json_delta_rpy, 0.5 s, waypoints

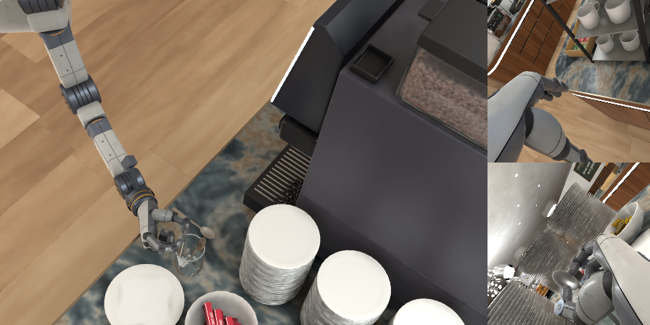R 326 -665 123, 85 -49 17, -51 -85 10, 9, tips 17 30 107, 18 62 108, 7 46 63, -10 43 56, -22 42 51. L 525 -82 388, 0 0 -100, -100 0 0, 96, tips 15 12 123, 21 -106 124, 4 -106 125, -13 -107 122, -28 -104 102. Camera 240 -1257 1322, 16 53 -83, 98 -15 10

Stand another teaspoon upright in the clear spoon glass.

{"right": {"position": {"x": -0.1, "y": -0.4, "z": -2.4}, "rotation": {"roll": 0.1, "pitch": 0.1, "yaw": 0.0}, "grip": 0.11, "thumb": {"thumb_x": 0.0, "thumb_y": -2.0, "thumb_z": 0.0}, "index": {"index_x": 0.0, "index_y": 2.0, "index_z": 0.0}, "middle": {"middle_x": 0.0, "middle_y": 0.0, "middle_z": -0.1}, "ring": {"ring_x": -0.1, "ring_y": 0.2, "ring_z": -0.4}, "little": {"little_x": 0.3, "little_y": 0.0, "little_z": 0.1}}, "left": {"position": {"x": -0.1, "y": -0.1, "z": 0.0}}}
